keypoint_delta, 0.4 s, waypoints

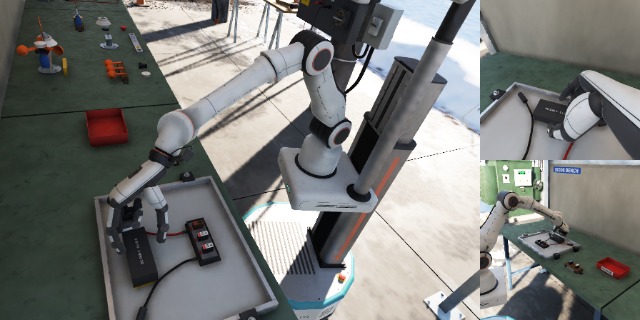R -145 650 458, 23 85 -47, -91 1 -41, 46, tips 21 20 176, 22 113 178, 9 62 105, -14 57 93, -31 55 84. Camera 716, 9 62 78, 99 -15 0

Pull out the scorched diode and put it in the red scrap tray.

R569471517471524547485524554t500505500i500494500m500500500r500500500l500500500
